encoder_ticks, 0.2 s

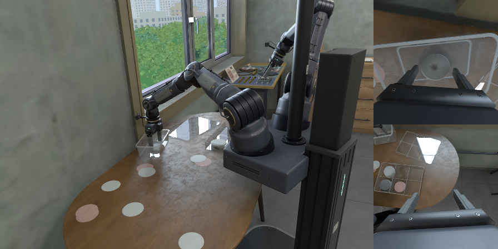R joints 72 9 28 95 14 57 -88, 398 -474 1064, 43 27 -86, 53 -84 0, 88. L joints -20 85 -58 53 45 60 8, 638 186 787, 0 0 -100, 44 -90 1, 88. Torso joints 549. Base. Camera -460 919 1398, 70 -61 -37, -68 -73 -6
2862,2152,2363,3133,2212,2697,1050,88,1824,3016,1392,2650,2560,2733,2142,88,549,0,0,2048

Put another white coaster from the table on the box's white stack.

2862,2152,2363,3134,2212,2696,1050,88,1798,2981,1369,2672,2561,2764,2137,88,549,0,0,2048
